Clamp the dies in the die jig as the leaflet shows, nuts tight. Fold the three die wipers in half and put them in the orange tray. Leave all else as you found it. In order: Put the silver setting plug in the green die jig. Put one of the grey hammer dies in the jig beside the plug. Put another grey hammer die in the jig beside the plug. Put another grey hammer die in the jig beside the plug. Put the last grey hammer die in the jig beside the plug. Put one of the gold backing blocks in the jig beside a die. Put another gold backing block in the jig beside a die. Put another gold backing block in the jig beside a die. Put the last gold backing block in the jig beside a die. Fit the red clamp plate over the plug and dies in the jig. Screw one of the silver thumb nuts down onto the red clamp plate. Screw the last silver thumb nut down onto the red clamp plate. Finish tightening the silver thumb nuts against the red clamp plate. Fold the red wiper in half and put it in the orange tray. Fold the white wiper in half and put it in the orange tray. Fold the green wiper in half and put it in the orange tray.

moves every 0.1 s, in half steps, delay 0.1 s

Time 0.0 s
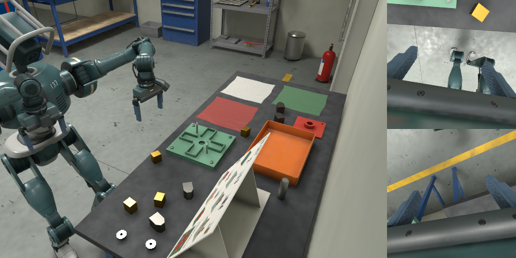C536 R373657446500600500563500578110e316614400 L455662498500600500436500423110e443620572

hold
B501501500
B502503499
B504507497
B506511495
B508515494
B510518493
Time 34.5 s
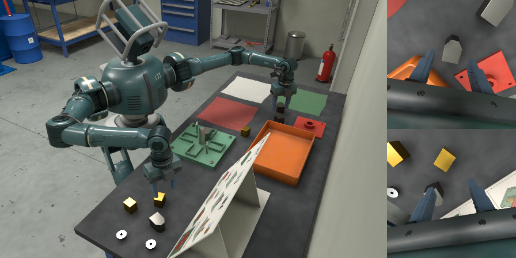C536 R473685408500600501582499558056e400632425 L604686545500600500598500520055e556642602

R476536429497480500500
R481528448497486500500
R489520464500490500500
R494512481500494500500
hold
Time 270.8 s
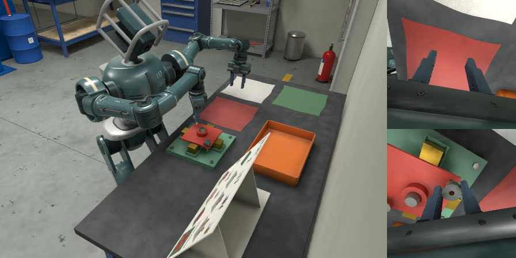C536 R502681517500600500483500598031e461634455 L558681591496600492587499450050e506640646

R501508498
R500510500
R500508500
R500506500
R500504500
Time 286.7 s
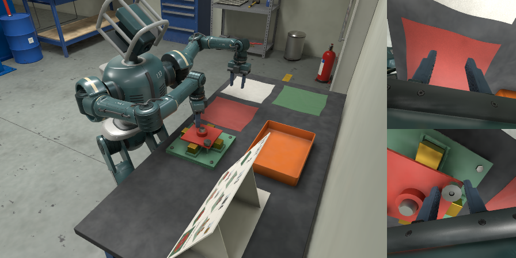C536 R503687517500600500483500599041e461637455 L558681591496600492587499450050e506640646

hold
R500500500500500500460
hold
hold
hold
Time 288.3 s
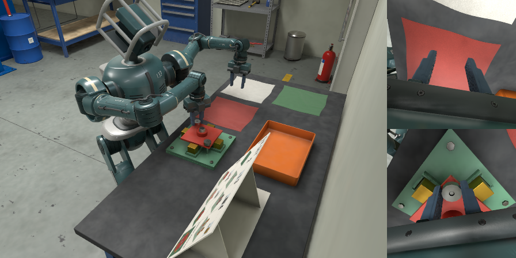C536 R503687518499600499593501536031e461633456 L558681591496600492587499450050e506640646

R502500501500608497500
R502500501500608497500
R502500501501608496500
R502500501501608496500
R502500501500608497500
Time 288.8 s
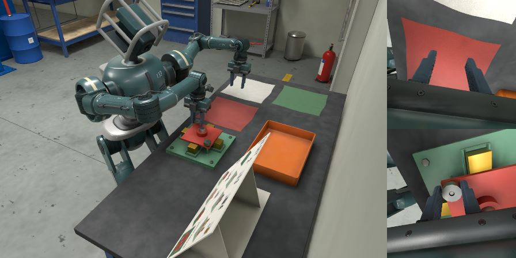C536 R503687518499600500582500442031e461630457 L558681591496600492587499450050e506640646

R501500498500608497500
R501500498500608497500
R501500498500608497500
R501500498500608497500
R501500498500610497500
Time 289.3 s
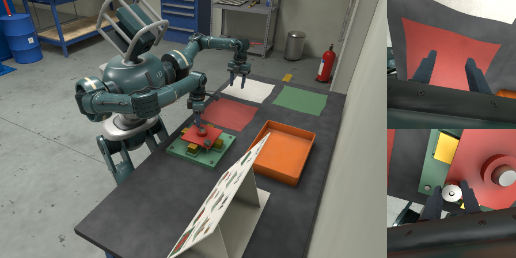C536 R503688517500600500488500401031e460625457 L558681591496600492587499450050e506640646

R501500498500610500500
R501500498500608500500
R501500498501608498500
R501500498501608498500
R501500498500602497500
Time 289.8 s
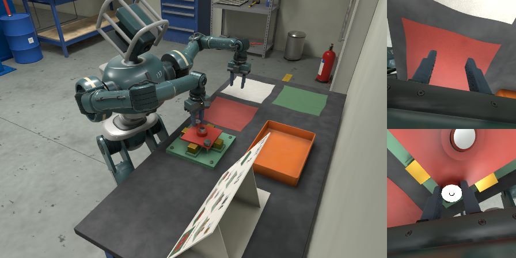C536 R503688517499600500410499456031e459619459 L558681591496600492587499450050e506640646

R501500498500564497500
R503500500500524497500
hold
hold
R503500500501500498510
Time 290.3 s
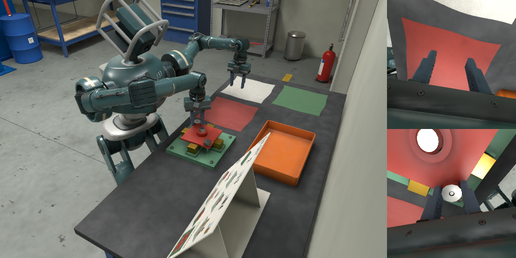C536 R503688517499600499401499483031e458617460 L558681591496600492587499450050e506640646

hold
hold
hold
hold
hold
R500500500500492500500
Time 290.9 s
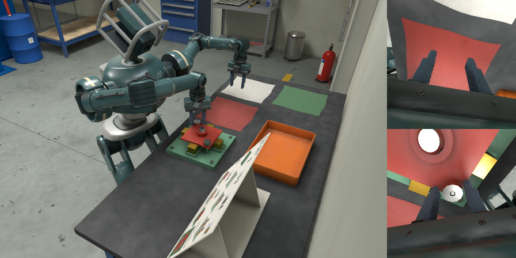C536 R503688517500600500401500483041e458617460 L558681591496600492587499450050e506640646

R500500500500456500500
R502500501499418502500
R502500501499396502500
R500500503499392502500
R499500502500392500500
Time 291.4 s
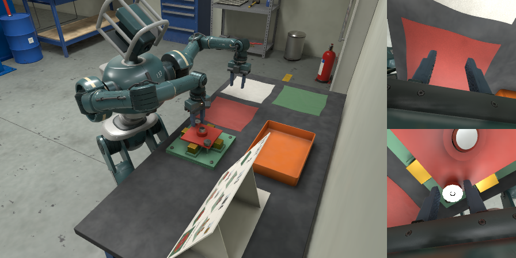C536 R504688517499600500428499430041e459620459 L558681591496600492587499450050e506640646

R500500503500392500500
R500500500500392500500
R500500503499392502500
R499500502499392502500
R498500503500392500500
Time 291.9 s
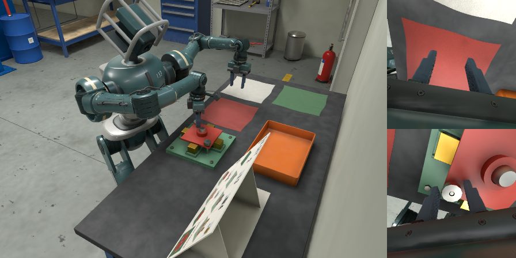C536 R504688518499600500527500404041e460627457 L558681591496600492587499450050e506640646

R499500502500392500500
R499500502500392500500
R499500502499392502500
R497500500499392502500
R497500500500392500500
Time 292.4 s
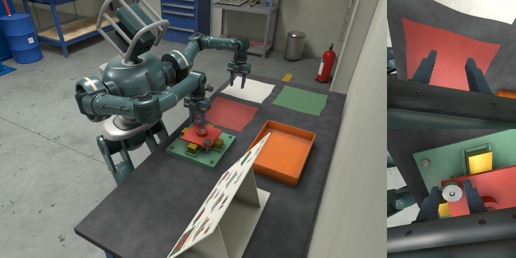C536 R503687518500600499595500469041e461631456 L558681591496600492587499450050e506640646

R498500499500392500500
R498500499499392502500
R498500499499392502500
R498500499499392502500
R500500497500392500500
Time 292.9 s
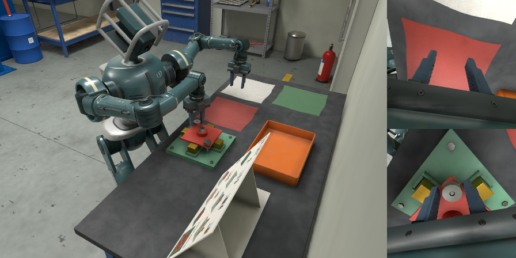C536 R503687518500600500584500554041e461634456 L558681591496600492587499450050e506640646

R500500497500392500500
R500500497499392502500
R500500500499392502500
R500500500499398502500
R501500498500436500500
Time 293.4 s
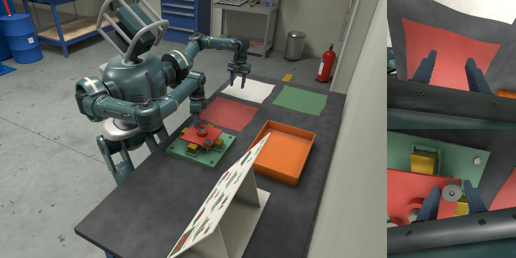C536 R503687517500600500502500600041e461637455 L558681591496600492587499450050e506640646

R501500498500476500500
hold
hold
R500500500500500500460
hold
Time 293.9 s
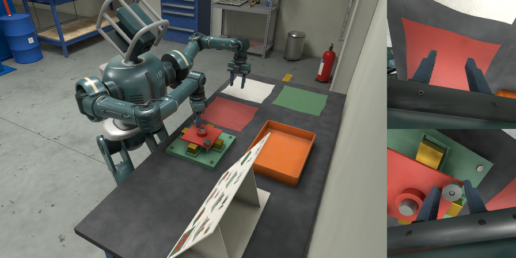C536 R503687517500600500483500598037e461638455 L558681591496600492587499450050e506640646

hold
hold
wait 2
R500500500500524500500
R500500500500544500500
R500500500500554500500
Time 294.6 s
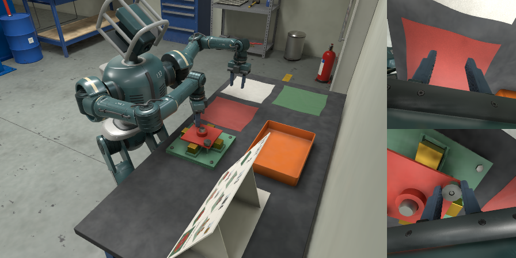C536 R503687517500600500493500600031e461637455 L558681591496600492587499450050e506640646

R500500500500554500500
R500500500500554500500
R499500502500554500500
R499500502500554500500
R499500502500552500500
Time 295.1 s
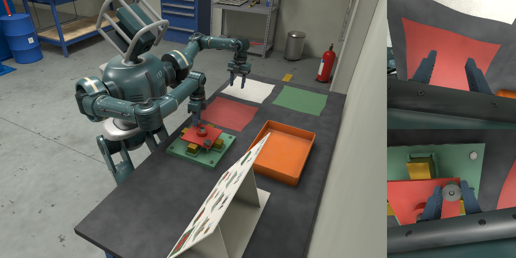C536 R503687517500600500537500593031e461636455 L558681591496600492587499450050e506640646

R499500502501552498500
R499500502501554498500
R499500502500554500500
R499500502500554500500
R499500502501554498500
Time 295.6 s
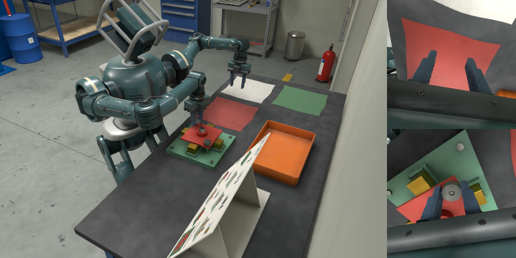C536 R503687517500600500579501561031e461634456 L558681591496600492587499450050e506640646

R499500502501552498500
R499500502501552498500
R499500502501554498500
R499500502501554498500
R499500502501554498500
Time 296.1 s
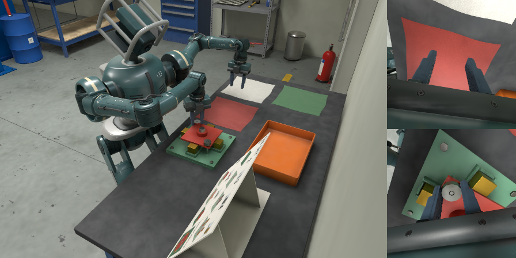C536 R503687518500600500598501521031e461633456 L558681591496600492587499450050e506640646

R499500502501554498500
R499500502501552498500
R499500502500552497500
R502500501500554497500
R502500501500554500500
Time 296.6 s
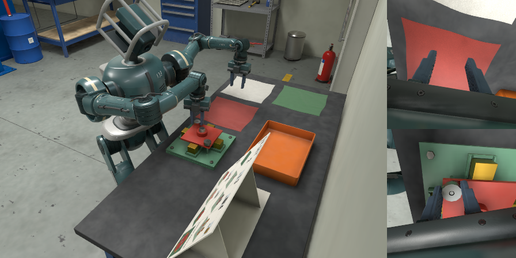C536 R503688518500600500595500468031e461631456 L558681591496600492587499450050e506640646

R502500501501554498500
R502500501501554498500
R502500501500552497500
R502500501498552499500
R502500501498554499500
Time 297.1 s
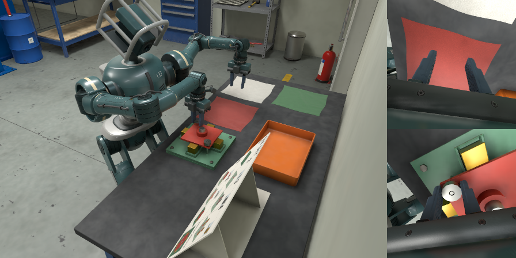C536 R503688518499600500569500427031e461629457 L558681591496600492587499450050e506640646

R502500501500554497500
R502500501500554497500
R502500501500554497500
R502500501501554498500
R502500501500552500500
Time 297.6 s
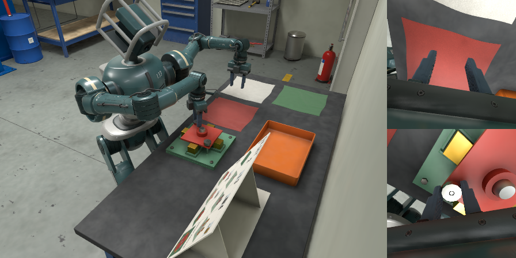C536 R503688517500600500526500403031e460627457 L558681591496600492587499450050e506640646

R502500501500552500500
R502500501500554497500
R502500501500554497500
R503500500500554500500
R503500500500554500500
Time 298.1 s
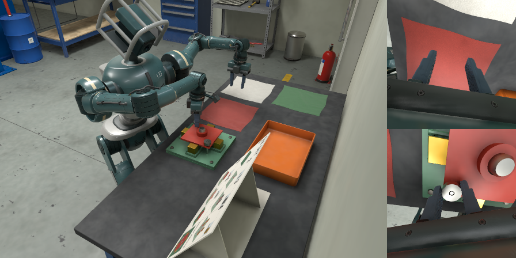C536 R503688517500600500478500403031e460624458 L558681591496600492587499450050e506640646

R503500500501554498500
R503500500500554497500
R503500500500552497500
R503500500501554498500
R503500500501554498500
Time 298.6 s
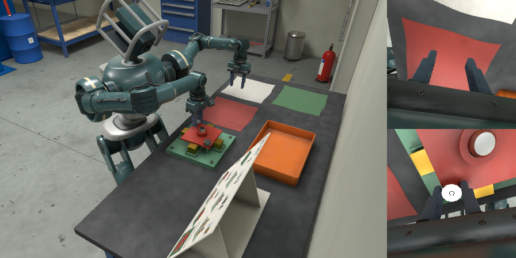C536 R503688517500600499438499421031e459622458 L558681591496600492587499450050e506640646

R501500498501554498500
R501500498501554498500
R501500498501554498500
R501500498500552497500
R501500498500550497500
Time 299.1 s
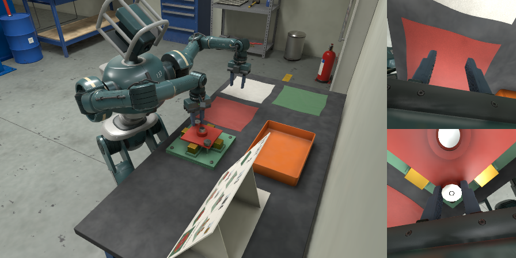C536 R503688517499600500408499460031e459619459 L558681591496600492587499450050e506640646

R503500500500532497500
hold
hold
R503500500501500498510
hold
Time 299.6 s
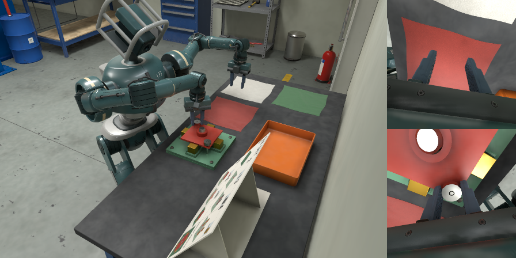C536 R503688517499600499401499483031e458618460 L558681591496600492587499450050e506640646

hold
hold
hold
hold
R501500498500492500500
R500500500500460500500
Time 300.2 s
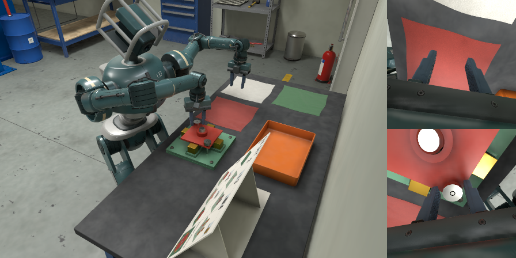C536 R503688517500600500402500483041e458618459 L558681591496600492587499450050e506640646

R500500500499422502500
R500500503499402502500
R500500503500400500500
R500500503500400500500
R500500500499400502500
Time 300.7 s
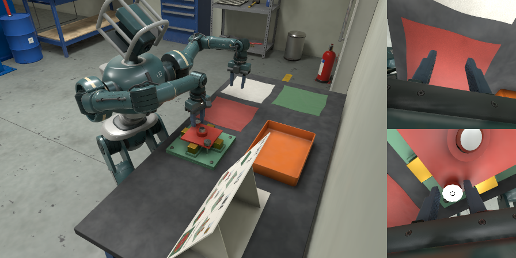C536 R504688517500600500432500427041e459622458 L558681591496600492587499450050e506640646

R500502503499398502500
R500500503500398500500
R499500502500400500500
R499500502500400500500
R499500502500400500500
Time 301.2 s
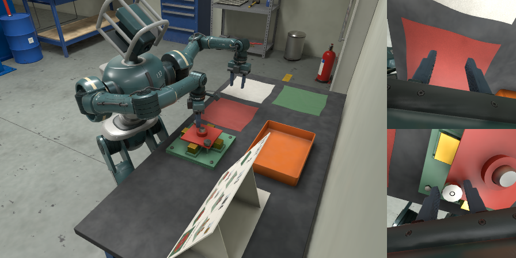C536 R504688517500600500516500401041e460627457 L558681591496600492587499450050e506640646

R499500502499400502500
R497500500499398502500
R499500502500398500500
R497500500500400500500
R498500499499400502500
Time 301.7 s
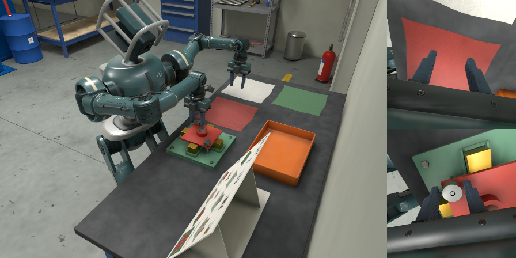C536 R503688518500600500588500453041e461631456 L558681591496600492587499450050e506640646

R498500499499400502500
R500500500500400500500
R498500499500398500500
R498500499499406502500
R500500500499440502500
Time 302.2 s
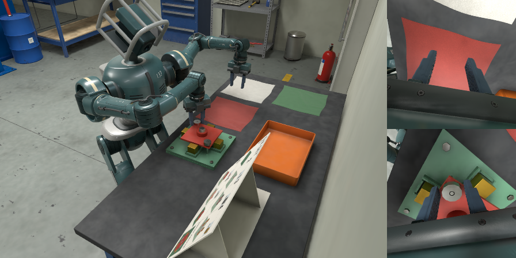C536 R503688518500600500587500549041e461635456 L558681591496600492587499450050e506640646

hold
hold
R498500499500500500500
hold
R500500500500500500460
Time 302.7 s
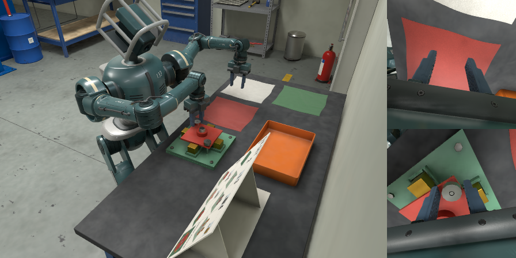C536 R503688517500600499577501564041e461635456 L558681591496600492587499450050e506640646

hold
hold
hold
hold
hold
R500500500500516500500
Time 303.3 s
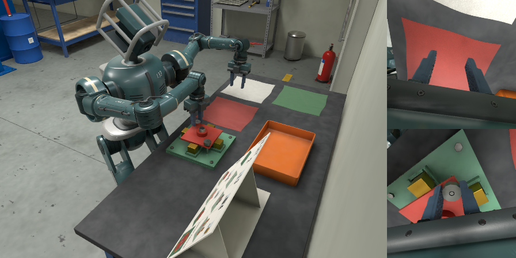C536 R503688518500600500577501564029e461635456 L558681591496600492587499450050e506640646

R500500500500532500500
R500500500500538500500
R500500500501538498500
R500500500501538498500
R500500500501538498500
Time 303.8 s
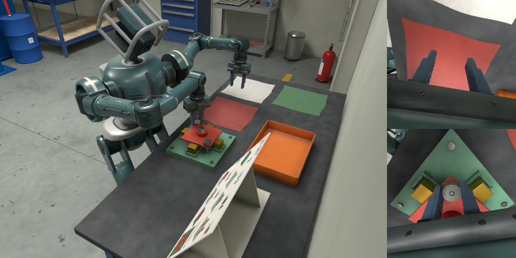C536 R503688518500600500592501540029e461634456 L558681591496600492587499450050e506640646

R500500500501538498500
R500500500501538498500
R500500500501538498500
R500500500501538498500
R500500500500538497500
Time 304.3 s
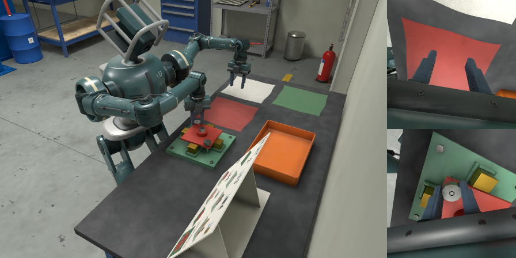C536 R503688518499600500599501510029e461633456 L558681591496600492587499450050e506640646

R500500500500538497500
R500500500500538497500
R500500500500538497500
R500500500500538497500
R500500500500538497500
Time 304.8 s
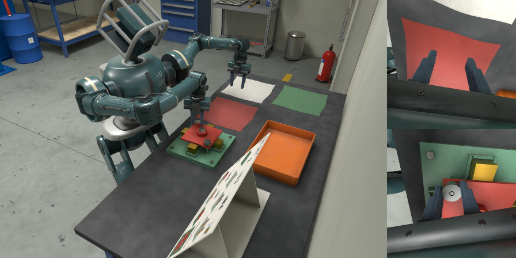C536 R503688518499600500597501476029e461632456 L558681591496600492587499450050e506640646

R500500500500540497500
R500500500500540497500
R500500500500538497500
R500500500500538497500
R500500500498538499500
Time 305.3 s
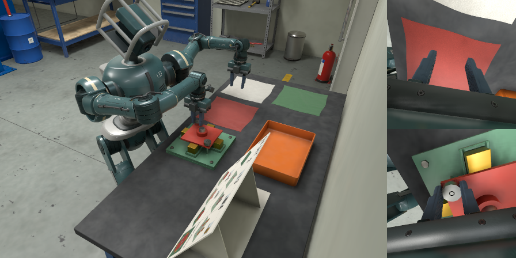C536 R503688518499600500581500441029e461630456 L558681591496600492587499450050e506640646

R500500500498538499500
R500500500498538499500
R500500500498538499500
R500500500500530497500
R500500500500520497500
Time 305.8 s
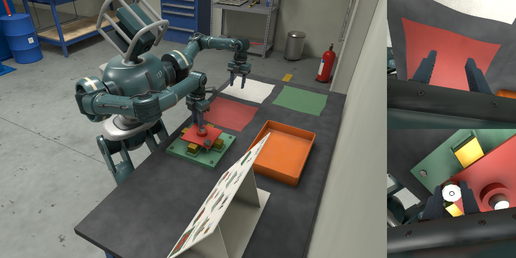C536 R503688518499600500559500419029e461629457 L558681591496600492587499450050e506640646

R500500500500498500500
hold
hold
hold
hold
R500500500500502500500
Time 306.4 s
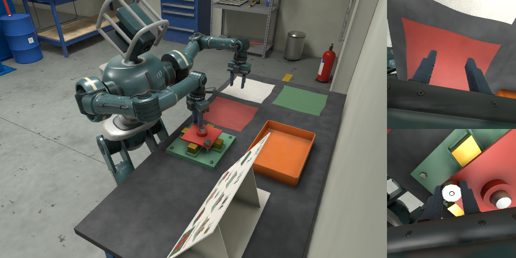C536 R503688518500600500555500417029e461629457 L558681591496600492587499450050e506640646

R500500500500506500500
R500500500500510500500
R500500500500512500500
R500500500500512500500
R500500500500512500500
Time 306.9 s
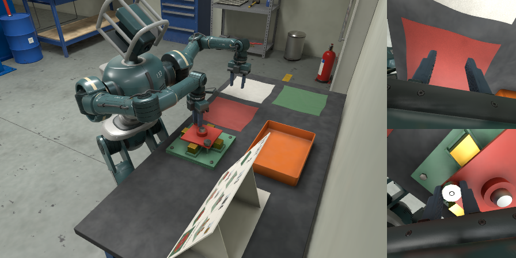C536 R503688518500600500551500414029e461629457 L558681591496600492587499450050e506640646

R500500500500512500500
R500500500500512500500
R500500500500514500500
R500500500500514500500
R500500500500512500500
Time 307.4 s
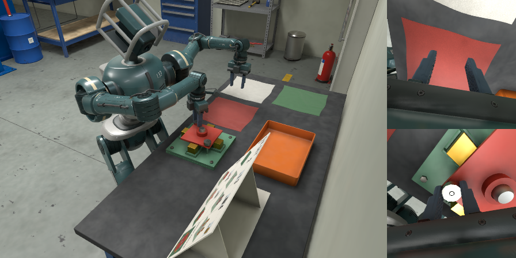C536 R503688517500600500543500410029e461629457 L558681591496600492587499450050e506640646

R500500500500512500500
R500500500500512500500
R500500500500512500500
R500500500500512500500
R500500500500514500500
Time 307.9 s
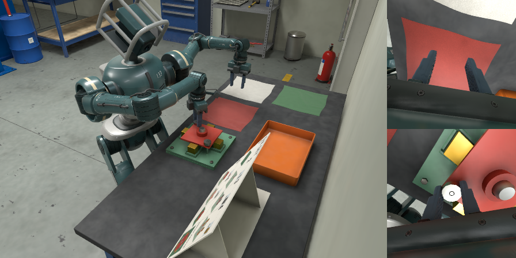C536 R503688517500600500535500406029e461628457 L558681591496600492587499450050e506640646

R500500500500514500500
R500500500500514500500
R500500500500512500500
R500500500500512500500
R500500500500514500500
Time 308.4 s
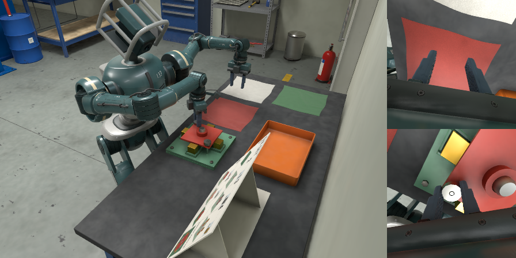C536 R503688517499600500527500404029e460628457 L558681591496600492587499450050e506640646

R500500500500514500500
R500500500500514500500
R500500500500514500500
R500500500500514500500
R500500500500514500500
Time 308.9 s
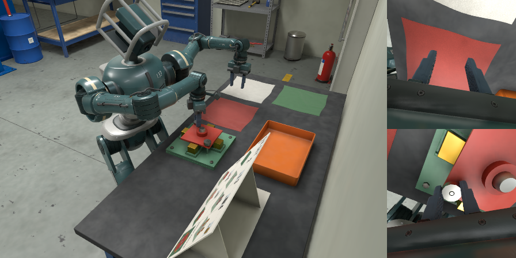C536 R503688517499600500519500402029e460627457 L558681591496600492587499450050e506640646

R500500500500514500500
R500500500500512500500
R500500500500510500500
R500500500500510500500
hold
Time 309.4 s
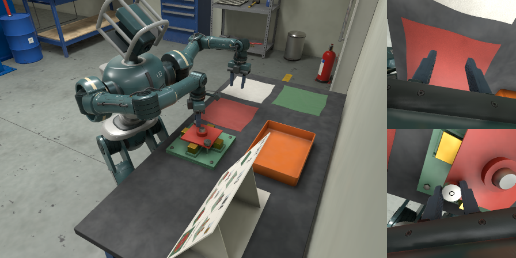C536 R503688517499600500512500401029e460627457 L558681591496600492587499450050e506640646

R500500500500508500500
R500500500500508500500
R500500500500508500500
R500500500500508500500
R500500500500508500500
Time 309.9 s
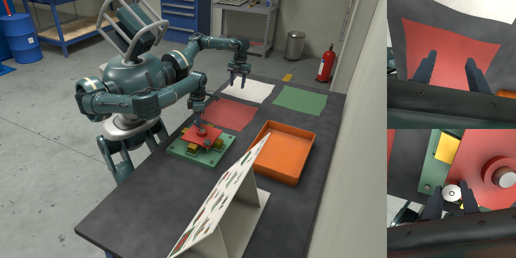C536 R503688517499600500509500400029e460627457 L558681591496600492587499450050e506640646

R500500500500508500500
R500500500500510500500
hold
R500500500500508500500
R500500500500510500500
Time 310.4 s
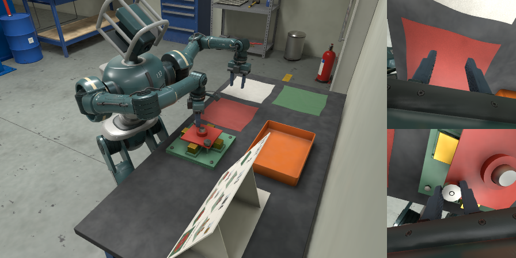C536 R503688517499600500506500400029e460627457 L558681591496600492587499450050e506640646

R500500500500514500500
R500500500500516500500
R500500500500514500500
R500500500500514500500
R500500500500516500500
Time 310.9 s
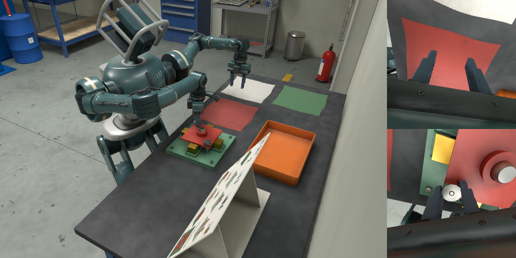C536 R503688517499600500499500400029e460626457 L558681591496600492587499450050e506640646

hold
R502500501500510500500
R502500501500510500500
hold
R500500500498508499500
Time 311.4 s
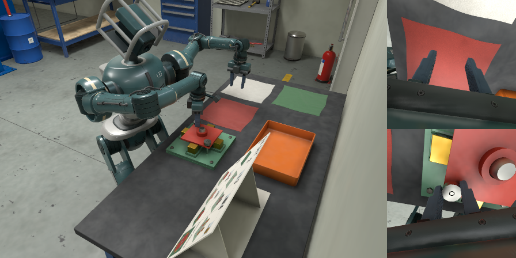C536 R504688517499600500493500400029e460626457 L558681591496600492587499450050e506640646

R500500500498508499500
R500500500500512500500
R500500500500514500500
R500500500500514500500
R500500500500514500500
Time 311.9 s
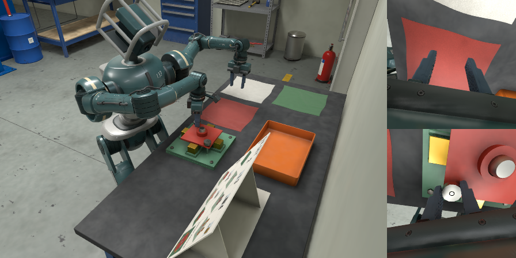C536 R504688517499600500488499401030e460626457 L558681591496600492587499450050e506640646

R500500500500514500500
R502500501500514500500
R500500500500514500500
R500500500500514500500
hold
